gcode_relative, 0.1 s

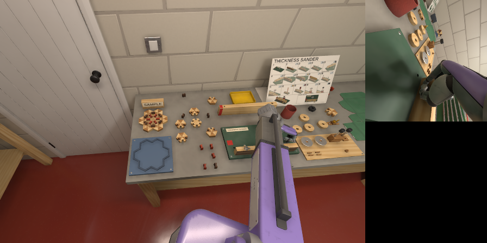R 632 -167 46, -41 -30 -86, 40 -91 12, 0, tips 15 35 121, 16 62 122, 6 33 80, -9 30 73, -16 31 64. Base. Camera 27 196 831, 57 20 -80, 33 -94 0

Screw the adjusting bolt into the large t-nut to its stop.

G91 G1 X-0.7 Y1.1 Z0.0 A-1.6 B-1.3 C0.3 S0.4
M100 (middle) 0.0 -0.6 -1.5
M100 (ring) 0.1 -0.6 -2.0
M100 (little) 0.5 -1.3 -1.6
